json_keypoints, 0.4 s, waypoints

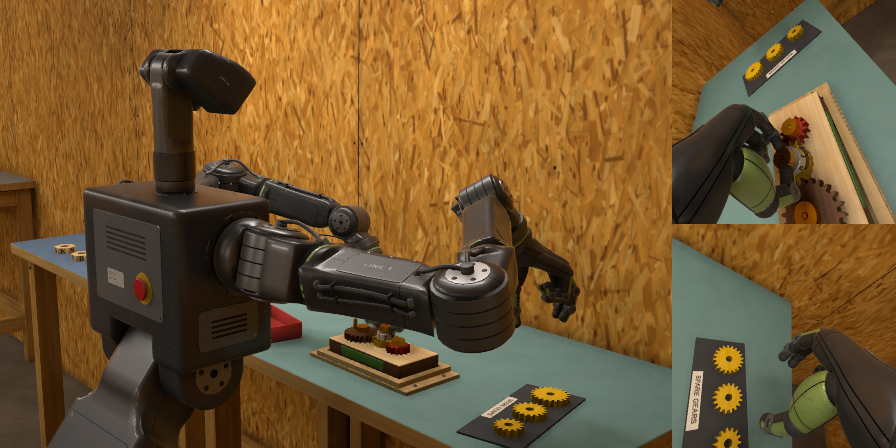R 427 -396 1041, 3 -1 -100, 94 -35 4, 67, tips 15 6 124, 24 88 125, 6 88 125, -10 40 66, -21 39 59. L 442 -51 927, 0 0 -100, -12 99 0, 10, tips 17 -29 106, 17 -64 108, 6 -45 63, -10 -43 55, -22 -42 51. Base. Camera -696 -1158 1453, 66 72 -20, 74 -67 0
{"right": {"points": [422.8, -394.3, 1160.6, 386.2, -380.9, 1039.1, 467.4, -411.0, 1042.3], "thumb": [15.0, 6.2, 124.4], "index": [23.9, 87.9, 125.4], "middle": [6.4, 87.7, 125.4], "ring": [-9.6, 39.9, 65.8], "little": [-20.8, 39.0, 59.2]}, "left": {"points": [442.7, -50.4, 1046.7, 440.6, -35.8, 926.7, 444.4, -65.6, 926.8], "thumb": [17.3, -29.5, 106.2], "index": [17.5, -64.1, 108.4], "middle": [6.4, -44.8, 63.2], "ring": [-9.9, -43.4, 55.4], "little": [-21.9, -41.8, 50.5]}, "base": [0.0, 0.0, 0.000]}

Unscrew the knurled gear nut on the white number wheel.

{"right": {"points": [422.9, -394.2, 1160.8, 386.5, -380.9, 1039.3, 467.5, -410.8, 1042.4], "thumb": [15.2, 5.9, 124.4], "index": [23.8, 88.1, 125.4], "middle": [6.4, 88.0, 125.4], "ring": [-9.8, 39.9, 66.1], "little": [-21.5, 39.0, 58.9]}, "left": {"points": [440.5, -49.8, 1046.7, 433.0, -41.7, 926.8, 445.6, -57.3, 926.6], "thumb": [18.2, -36.0, 103.5], "index": [18.6, -55.5, 104.7], "middle": [6.4, -44.8, 63.1], "ring": [-10.0, -43.7, 55.3], "little": [-21.4, -41.8, 50.4]}}
